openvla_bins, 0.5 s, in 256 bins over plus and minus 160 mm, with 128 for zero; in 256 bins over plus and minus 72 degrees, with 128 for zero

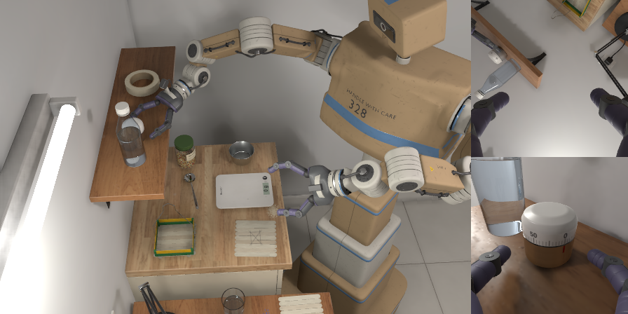R -275 -90 1417, -65 71 -27, -73 -49 49, 83, tips 0 -50 146, 0 49 147. L 103 82 1154, -79 15 60, 21 98 3, 88, tips 0 53 147, 0 -52 147. Camera 2322, -2 -69 -73

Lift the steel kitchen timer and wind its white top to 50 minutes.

114 143 122 128 128 128 124 128 134 128 128 120 128 128 128 128 128 128 128 180 128 128 128 128 128 128
